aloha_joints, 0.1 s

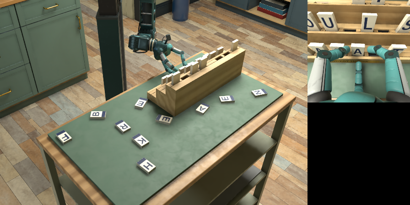R joints 101 -3 121 87 -90 65, 228 -379 925, 62 -66 -42, -78 -45 -44, 50, tips 0 -34 152, 29 17 152, -28 16 153. Torso joints 610. Base. Camera 135 -1668 1776, -1 78 -63, 100 1 0
[1.766, -0.058, 2.109, 1.526, -1.572, 1.132, 0.34, 0.000, -0.034, 0.152, 0.029, 0.017, 0.152, -0.028, 0.016, 0.153, 0.610, 0.000, 0.000, 0.000]

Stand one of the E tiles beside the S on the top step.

[1.779, -0.062, 2.128, 1.529, -1.585, 1.141, 0.35, 0.000, -0.035, 0.152, 0.030, 0.017, 0.152, -0.030, 0.017, 0.153, 0.610, 0.000, 0.000, 0.000]
